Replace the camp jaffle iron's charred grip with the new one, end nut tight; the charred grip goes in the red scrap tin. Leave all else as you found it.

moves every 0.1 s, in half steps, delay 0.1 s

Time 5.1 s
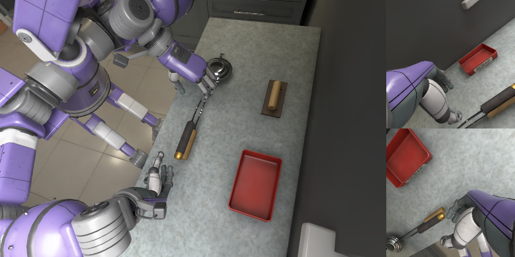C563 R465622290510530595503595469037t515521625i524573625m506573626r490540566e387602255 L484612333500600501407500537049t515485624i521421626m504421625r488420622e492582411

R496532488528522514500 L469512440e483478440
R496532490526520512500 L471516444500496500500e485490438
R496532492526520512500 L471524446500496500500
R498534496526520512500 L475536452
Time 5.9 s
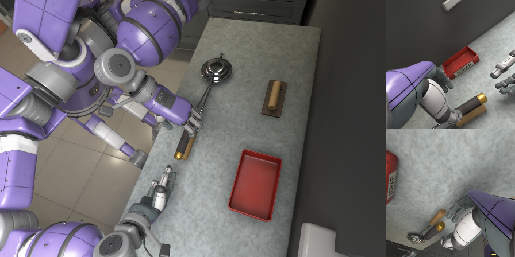C563 R465637289534500594484598506037t515521625i524573625m506573626r490540566e379614253 L475624314500600500406500534049t515485624i521421626m504421625r488420622e488581389

R504524514e502502500
L500504502500498500500
hold
hold
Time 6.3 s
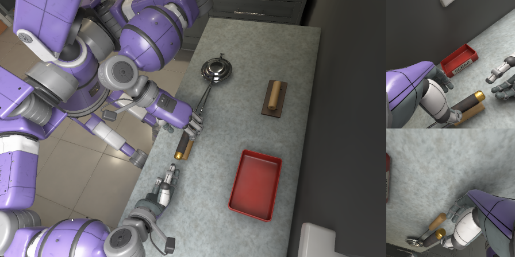C563 R466641292534500594484599506037t515521625i524573625m506573626r490540566e379616254 L474627314500600500406500534049t515485624i521421626m504421625r488420622e488583388

R502500504504500510500t500503499m500499499 L500506500t500496500i500504500m500504500r500504500
R504500508508500522500t500507499i500497500m500496499r500500499 L500514500t500492499i500505499m500502499
R504500510510500530500t500502500i500498500m500498500r500500499 L500518500t500499500i500502500m500502500r500502500
R502500510510498534500t500503500m500498500 L500520502t500494500i500504500m500502500r500502500
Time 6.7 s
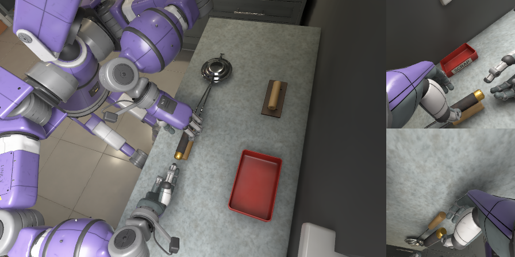C563 R467641293534500594474596510032t515525624i524572625m506571625r490540566e381616254 L474629314500600500406500533041t515480624i521425625m504424625r488423622e488583388

R502500510512498534500t500498500i500499500r500500501 L500518502t501485497i500509498m500506499r500501500e502504502
R504500510512500534500r500500501 L500518502t500498500i500502500m500501500e502500504
R504500512512500534500 L500514500t500505500i500497500e502502502
R504500512512500534500 L500514500i500494501
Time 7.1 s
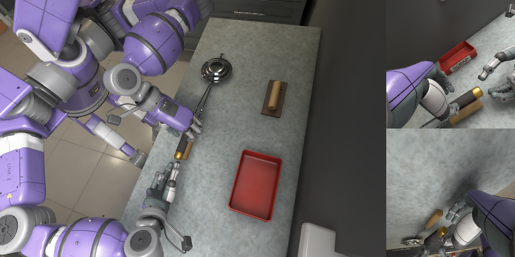C563 R467641295533500594451585518031t515524624i524570625m506570625r490540566e388616256 L474633314500600500406500534030t516473623i521430625m504427625r488424622e489584388

R504500512512500534500 L500514500
R504500514512498534500m500501500 L500514500
R504500516512498534500 L500514500
R506500516512500534500 L500514500
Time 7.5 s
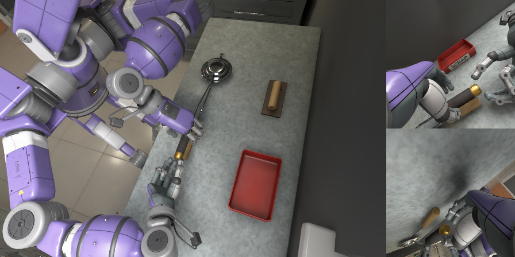C563 R468641298533500594431568524032t515523624i524570625m506570625r490540566e396617258 L474636314500600500406500534041t515481624i521425625m504425625r488424622e489586388

R506500514510500534500 L500514500
R504502514510500532500 L500512500
R502502512510500526500 L500512500
R502500508508500520500 L500510500
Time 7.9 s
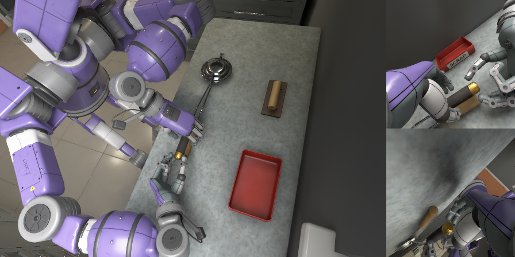C563 R469641301533500594417547529032t515523624i524570625m506571625r490540566e402618261 L474639314500600500406500534041t515481624i521425625m504425625r488424622e490588388

R502500504
hold
R500500500500500500500
hold
Rt500502500i500498500m500497500 Lt500498500i500502500m500502500r500503500
Rt500503500m500498500r500500499 L500502500t500495500i500504500m500505500r500505500
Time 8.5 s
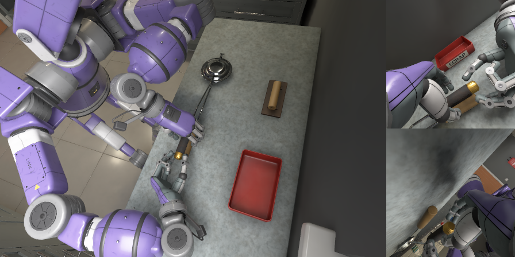C563 R470641301533500594414541530032t515523624i524570625m506571625r490540566e404619262 L474640314500600500406500534041t515481624i521425625m504425625r488424622e490588388

Rt500501500 Li500504500r500505500
Rt500503500i500498500m500499500 Li500504500m500505500r500505500
Rt500500501i500499500 Lt500497500i500504500m500505500r500505500
Rt500500501r500500501 Li500504500r500505500
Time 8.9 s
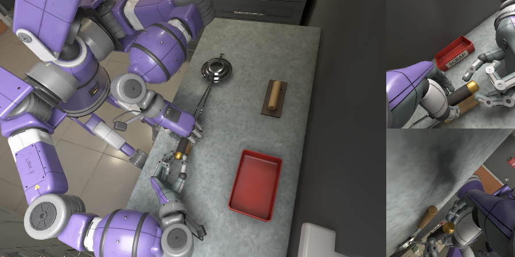C563 R470641301533500594414541530027t515526624i524568625m506569625r490540565e404619262 L474640314500600500406500534031t515476624i521430625m504431625r488430622e490589388

Rt500499500i500501500 Lt500497500i500504500m500505500r500505500
Lt500497500i500504500m500505500r500505500
Li500504500r500505500
Lt499500500i500504500m500499500r500505500
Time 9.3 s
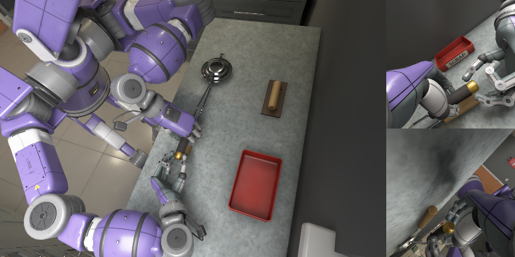C563 R470641301533500594414541530028t515525624i524568625m506568625r490540566e404619262 L474640314500600500406500534023t515474624i521435625m504436625r488436622e490589388

Lt500502500i500504500m500499500r500500499
L498500500t500497500i500501500m500502500r500501499
L498500500500498500500t501490498i500502499m500504499r500502499
Lt501485497i500506498m500505499r500501500
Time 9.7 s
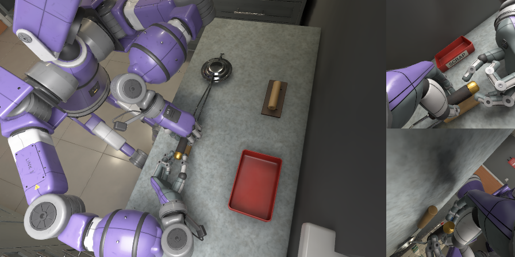C563 R470641301533500594414541530028t515525624i524568625m506568625r490540566e404619262 L474640314500600500406500533023t515474624i521437626m504436626r488437621e490589388

Li500508497m500505498r500502499
Rt500503500i500497500m500497500 Lt501486497i500509498m500506498r500503499
R498500500t500505500i500495500m500495500
Rt500505500i500495500
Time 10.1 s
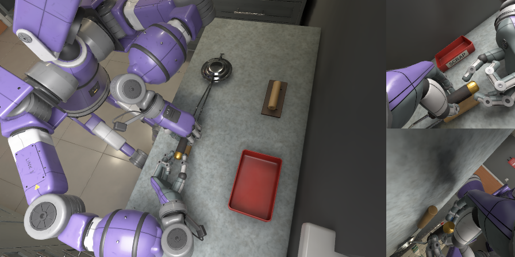C563 R470641301533500594414541530025t515527624i524567625m506567625r490540566e404619262 L474640314500600500406500533020t515472624i521437625m504437625r487437621e490589387

Rt500505500i500495500m500495500 Lt501486496
Rt500504500i500495500m500495500
R500500500500500498500t500499500i500495500m500499500
Rt500501500i500499500m500499500
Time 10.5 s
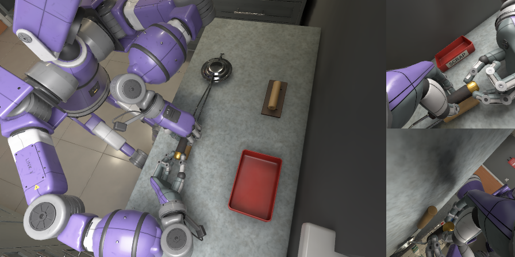C563 R469641301533500594414541530017t515530625i524562626m506562626r490540566e404619262 L474640314500600500406500533020t515473624i521438626m504437626r487438621e490589387

Rt501510497i499496498m500495498r500500499
R500500500498500498500t502519494i498493497m499491496r500500497
R500500500496500492500e494492496
R500500500492500480500i499493498r500500497
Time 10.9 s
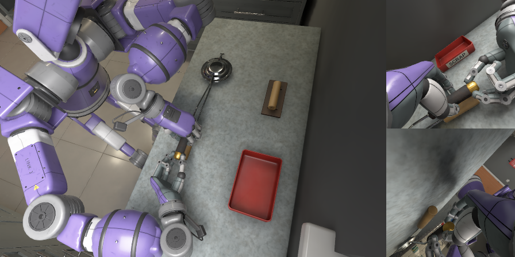C563 R469641301533500594415543530014t515532624i523560625m506562625r490540565e404619262 L474640314500600500406500533020t515473624i521438626m504437626r487438621e490589387

R498500500481500446500t501516495m500492497r500500497
R498500500471502414500r500500497e428484467
R498500500465500396500t500516495r500500497
R500500498463500394500t500518494i498492498m500492497r500500497
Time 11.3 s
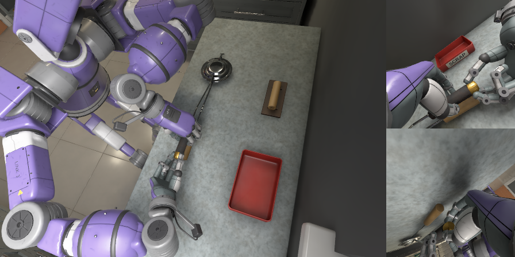C563 R469641301533500594444580520014t516532624i524560625m506561625r490540561e395617258 L474640314500600500406500533020t515473624i521438626m504438625r487438621e490589387

R500502498463500394500t500520493i498491497m500491496
R500502498461502392500t500523492i498490496m500489495r500501497e400510485
R498500500463502392500
R498500500465500396500m500490496
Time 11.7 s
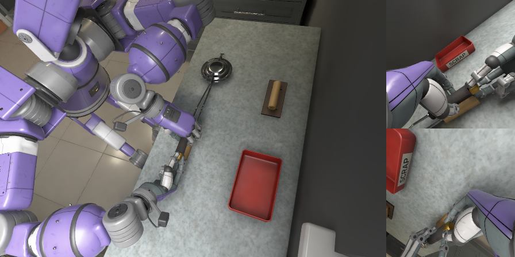C563 R469641301533500594518598494013t516532624i523559625m506561625r490541558e375618253 L474640314500600500406500533019t515472624i521438626m504438625r487438621e490589387

R500502498463500394500r500501499
R500502500465500396500
R500500500467500398500 L500502500
R500502500469502406500t500522492r500501499
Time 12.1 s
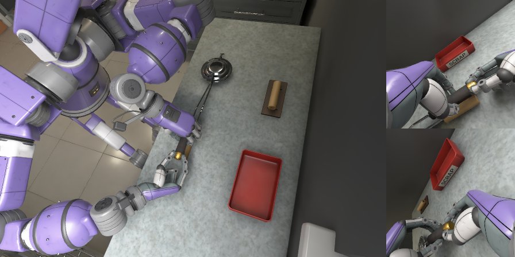C563 R469641301532500595580554473013t516532624i524560625m506561625r490542556e360625255 L474640314500600500406500533019t515472624i521438625m504438625r487438621e490589387

R502502498477502434500
R500502498490502470500
hold
hold
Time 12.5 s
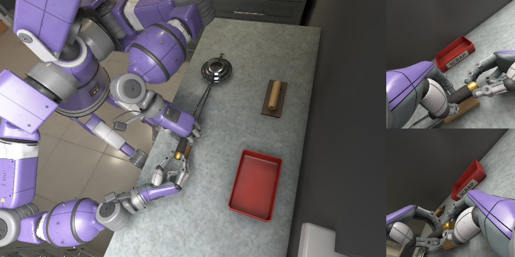C563 R469641301533501594593516467013t516533624i524560625m506561625r490543555e356639260 L474640314500600500406500533019t515472624i521439625m504438625r487438621e490589387

Rt500515495i499493498m500492497
R502502498502500502500t500505499i500498499m500498499
R500502500504500508500t500499500i500501500m500501500
R500500500508500518500t500499500i500502500m500502500e504468488
R500500500516498544500t500499500i499502500m500502500
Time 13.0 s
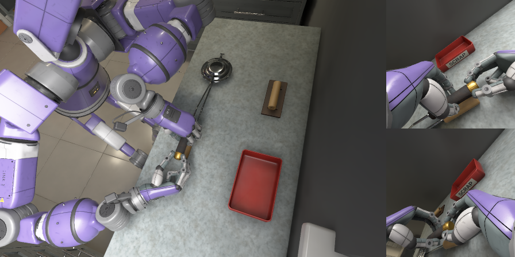C563 R469641301533500594592520467016t516531625i525562625m506563626r490543555e356638259 L474640314500600500406500533019t515472624i521439625m504438625r487438621e490589387

R500500500525498572500t500498500i499502500m500502500
R500500500529500586500t500495500i499505500m500505500r500499502
R500500498531502590500t500494500i500506500r500499505
R500500498531502594500t499496500i500504500r500497506
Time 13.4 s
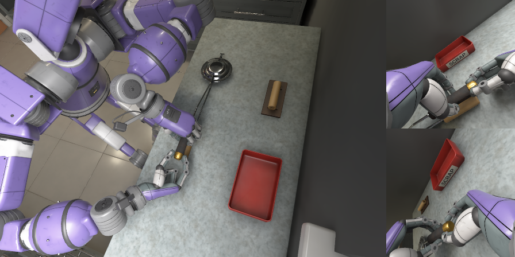C563 R469641301533499595569568477024t516527625i524566625m506566626r490542556e360624255 L474640314500600500406500533019t515472624i521439625m504438625r487438621e490588387

R502500500531500594500t499499500r500498506
R502500500531500592500r500499505e574470497
R500500500531500590500r500500504
R500498502533500592500
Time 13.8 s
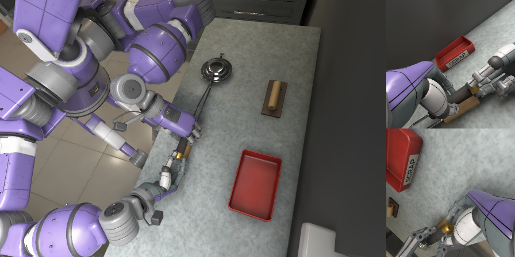C563 R469642301534500594509599497028t515525625i524569625m506568626r490540564e372618253 L474640314500600500406500533019t515472624i521439625m504438625r487438621e490589387

R500498502533500592500r500500502
R502498502533498594500
R502500502533498592500
R500500504533500590500e578506529
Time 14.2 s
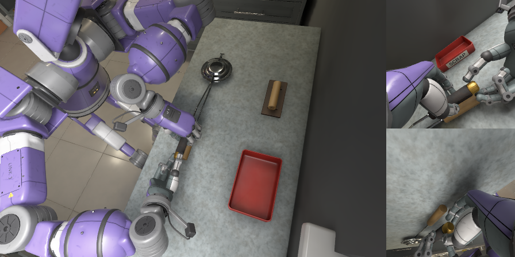C563 R469641301533501594445582519028t515525625i524569625m506568626r490540566e390615256 L474640314500600500406500533019t515472624i521439625m504438625r487438621e490589387

R500500502531500586500
R500500502521500556500
R500502502508500522500
hold
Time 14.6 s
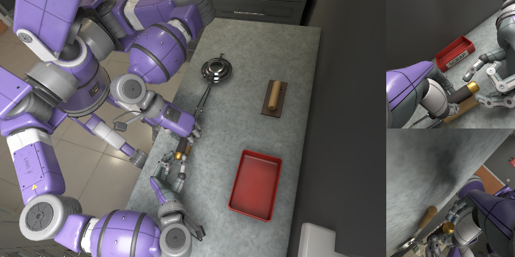C563 R469641301534501594414541530028t515525625i524569625m506568626r490540566e403618262 L474640314500600500406500533019t515472624i521439625m504438625r487438621e490589387

hold
Rt500503500i500498500m500497500
R500502500500500498500t500506500i500495500m500494500
hold
R500500500500500498500t500505500i500495500m500494500
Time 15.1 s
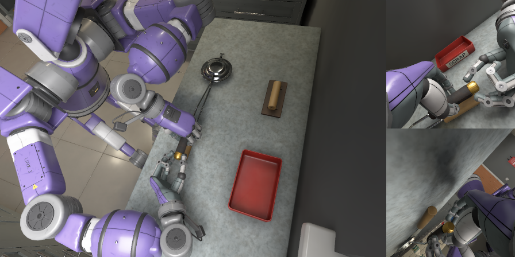C563 R469641301534500594414541530024t515527625i524567625m506566626r490540566e403618262 L474640314500600500406500533019t515472624i521439625m504438625r487438621e490589387

Rt500500499i500495500m500494500
R500500500500500498500i500495500m500494499
R500500500498500492500i500495500m500499499
R500500500492500478500t500506499i500499499m500497498
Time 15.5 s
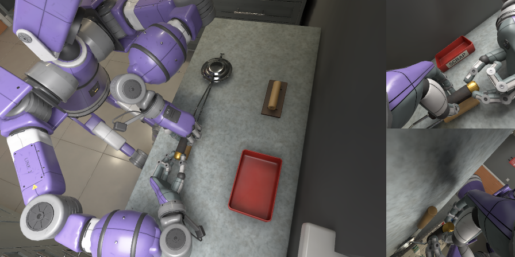C563 R469641301533500594414542530017t515528624i524561626m506560626r490540566e403618262 L474640314500600500406500533019t515472624i521438625m504438625r487438621e490589387

R502500500481500446500t501513497i499497498m500495497r500501498
R500500500469500414500t501515496i499496498m500493497r500500497e432482469
R500500500463500398500t501513497
R500500498463500394500t501514496i499494498m500492497r500500497
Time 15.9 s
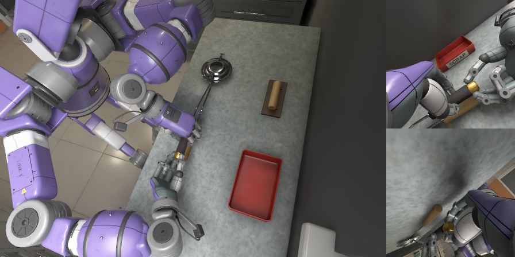C563 R469641301533500594437574523015t515530624i524560625m506560625r490541565e395616258 L474640314500600500406500533019t515472624i521438625m504438625r487438621e490589387

R500502498463500394500t501515496i499493498m500491497r500500497e404506479
R500500498463500394500t501517495m499490496 Li499508497r501502499
R500500498465502396500t500517495r500500497
R500500498465502394500t498517495i498492498m500492497
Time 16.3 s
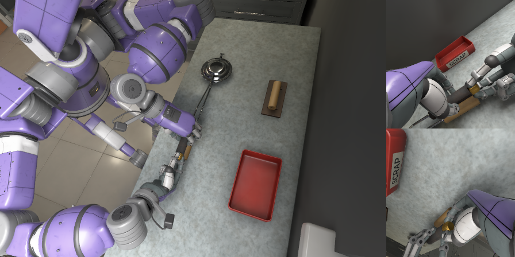C563 R469641301532500595508600497014t517531624i524560625m506559625r490540561e375617253 L475640314500600500406500533019t515472624i521438625m504438625r487438621e490589387

R502500498465502396500i498492497r500501497
R502498498465502398500e442536511
R502496500467500404500t494515495i497488496m501496498r500501498
R504496498471500410500t492513495i497487496r500501498
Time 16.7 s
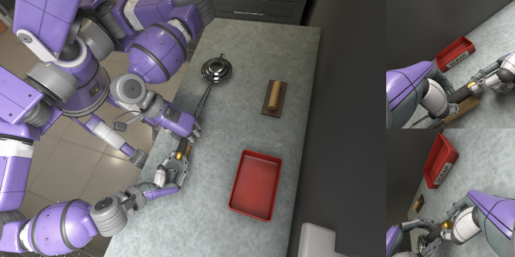C563 R469642302532500595574563475011t521533624i525564626m505555625r490541558e360624254 L475640314501600500406501533019t515472624i521438625m504438625r488438621e490589387

R504498496477502428500t491513495i497488496
R502498498490504462500i497487496r500501499
Rt495512496i497489496m501497498r500501499
R500498500500500498500t498509497i498492497m501497498
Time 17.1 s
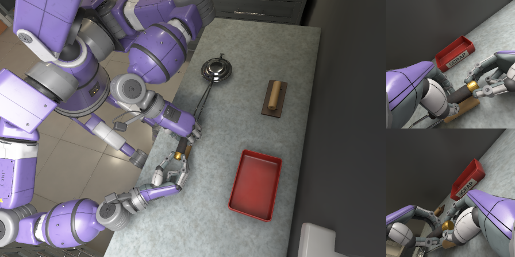C563 R469642301533500594593517467012t515532624i525562625m505558625r490542556e356638259 L474640314500600500406500533019t515472624i521439625m504438625r488438621e490589387

hold
Ri498493498 Li499507498r500501500
R500500500t500506498i499496499m500498499
Rt500501500i500499500m500499500
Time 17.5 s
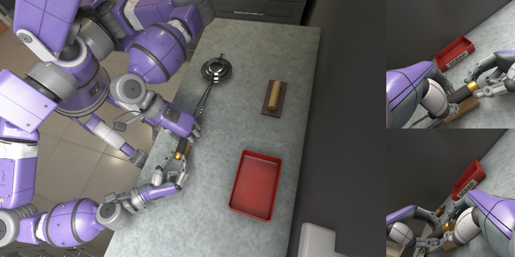C563 R469641301533500594593516467013t512531624i524561625m506559625r490543555e356638259 L474640314500600500406500533019t515472624i521439625m504438625r488438621e490589387

R500500500502500504500t501499500i500501500m500501500
R500500500504500510500t501499500i500502500m500502500
R500498500510498528500t501498500i500503500m500502500
R500498502519498554500t500498500i500503500m500503500
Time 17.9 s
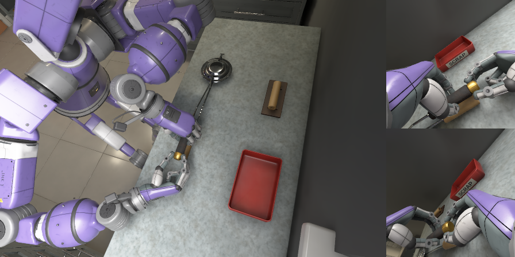C563 R469641301533500594592519467017t512529624i524562625m506560625r490543555e356637259 L474640314500600500406500533019t515472624i520438625m504438625r488438621e490589387

R500500500525500576500t501495500i500504500m500508500r500499503
R500502498529500588500t502496500i500504500m500508500r500497506
R500502498531502592500t502498500r500498508
R500500498533502594500i499501500m500501500r500498506
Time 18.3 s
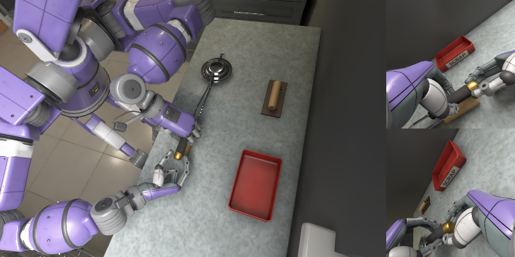C563 R469641301532500595572565476027t513525624i524567625m506568625r490542558e361623254 L474640314500600500406500533019t515472624i520438625m504438625r488438621e490589387

R500500498531500594500r500500505e566466495
R502498500531500592500
R502498502531500592500
R500500502533500592500
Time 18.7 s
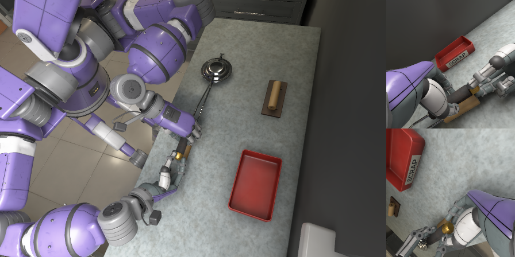C563 R469641301534500594513599496028t514525624i523568625m506569625r490540565e374616253 L474640314500600500406500533019t515472624i520438625m504438625r488438621e490588387

R500500502533500592500e586486515
R502500502533498590500
R502498502533498590500
R502500502533500590500
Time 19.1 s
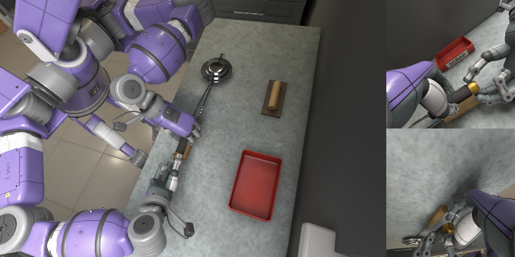C563 R469642301534500594448584518028t514525624i523568625m506569625r490540566e391614256 L474640314500600500406500533019t515472624i520438625m504438625r488438621e490589387

R500500502529500578500
R500500502516500546500
R500500502506500516500
hold
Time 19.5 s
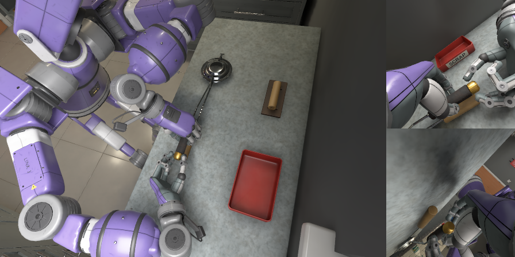C563 R469641301533500594414542530028t514525624i523568625m506569625r490540566e403617262 L474640314500600500406500533019t515472624i520438625m504438625r488438621e490589387

hold
Rt501503500i500497500m500496500
R500502502500500498500t501504500i500496500m500495500
Ri500496500m500495500
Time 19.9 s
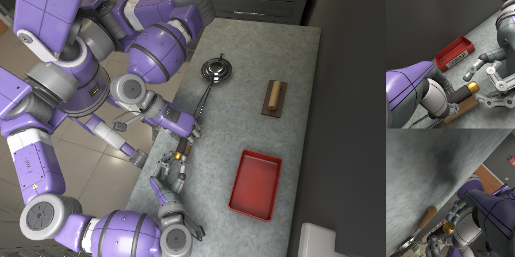C563 R469641301533500594414540531027t514526624i523567625m506568625r490540566e404617262 L474640314500600500406500533019t515472624i520438625m504438625r488438621e490589387

R500500500500500498500t500503500i500496500m500495500
Rt500498500i500496500m500495500
R500500500498500496500i500495500m500495500
R500500500496500490500i500495500m500500499
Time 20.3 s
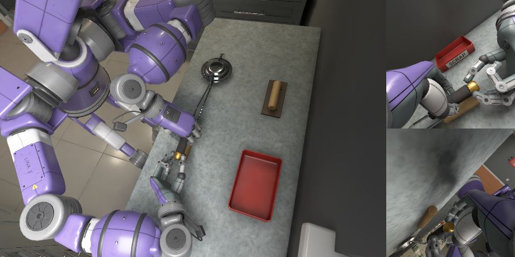C563 R469641301533499594414541531019t515528624i523562625m506562626r490540566e403618262 L474640314500600500406500533019t515472624i520438625m504438625r488438621e490589387

R502500500492500480500i500495500
R502500500481500448500t500503500i500499499m500497499e464484482
R500500500469500412500t501510498i499496498m500494499r500500498
R498498498463500394500r500500497
